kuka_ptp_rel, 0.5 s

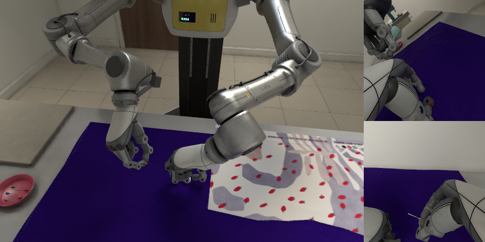R joints 65 42 -68 98 39 -66 107, 765 -70 97, 12 44 -89, 93 -37 -6, 0, tips 19 44 123, 20 58 124, 7 48 69, -11 45 62. L joints 65 27 -50 65 93 -68 -50, 738 32 15, 0 -5 -100, -3 100 -5, 17, tips 16 -27 122, 18 -74 123, 7 -47 80, -11 -44 71. Torso joints 615. Camera 1119 78 569, -74 -11 -67, -14 99 0

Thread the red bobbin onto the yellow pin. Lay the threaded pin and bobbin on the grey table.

L: PTP_REL {A1 -0.41, A2 -0.45, A3 -0.05, A4 -0.83, A5 -0.19, A6 0.33, A7 -0.83}
L: GRIP(16.8)
